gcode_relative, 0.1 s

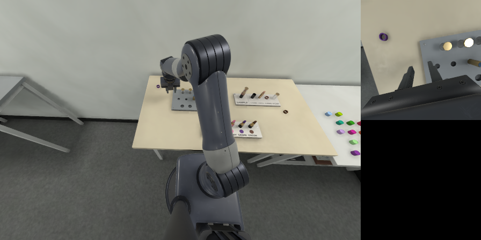R 569 237 72, 19 2 -98, 12 -99 0, 38. Base. Camera 8 157 664, 50 2 -87, 4 -100 0

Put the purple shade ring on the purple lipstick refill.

G91 G1 X18.4 Y19.4 Z-3.5 A0.1 B-0.5 C0.4 S38.1
